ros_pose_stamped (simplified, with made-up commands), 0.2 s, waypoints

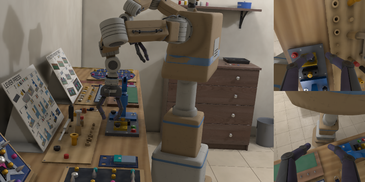R 256 -80 280, -51 -2 -86, -1 100 -1, 47, tips 0 -33 146, 0 32 146. L 267 357 78, 1 2 -100, 98 22 1, 32, tips 0 25 146, 0 -24 146. Base. Camera -293 1686 562, 31 -92 -24, -94 -33 5
right_pose: {position: {x: 0.2558, y: -0.0798, z: 0.2802}, orientation: {x: 0.004, y: -0.964, z: 0.008, w: 0.266}}
right_gripper: {position: 0.0475}
right_thumb: {thumb_x: 0.0000, thumb_y: -0.0325, thumb_z: 0.1460}
right_index: {index_x: 0.0000, index_y: 0.0316, index_z: 0.1465}
left_pose: {position: {x: 0.2670, y: 0.3567, z: 0.0782}, orientation: {x: -0.625, y: -0.781, z: -0.011, w: 0.003}}
left_gripper: {position: 0.0322}
left_thumb: {thumb_x: 0.0000, thumb_y: 0.0248, thumb_z: 0.1461}
left_index: {index_x: 0.0000, index_y: -0.0240, index_z: 0.1464}
base: {forward: 0.0000, left: 0.0000, turn_left: 0.000}

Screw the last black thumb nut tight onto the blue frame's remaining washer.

right_pose: {position: {x: 0.2557, y: -0.0794, z: 0.2803}, orientation: {x: 0.004, y: -0.964, z: 0.008, w: 0.266}}
right_gripper: {position: 0.0477}
right_thumb: {thumb_x: 0.0000, thumb_y: -0.0327, thumb_z: 0.1460}
right_index: {index_x: 0.0000, index_y: 0.0312, index_z: 0.1465}
left_pose: {position: {x: 0.2828, y: 0.3890, z: 0.0835}, orientation: {x: -0.484, y: -0.875, z: -0.023, w: 0.008}}
left_gripper: {position: 0.0325}
left_thumb: {thumb_x: 0.0000, thumb_y: 0.0250, thumb_z: 0.1462}
left_index: {index_x: 0.0000, index_y: -0.0241, index_z: 0.1464}
base: {forward: 0.0000, left: 0.0001, turn_left: 0.000}
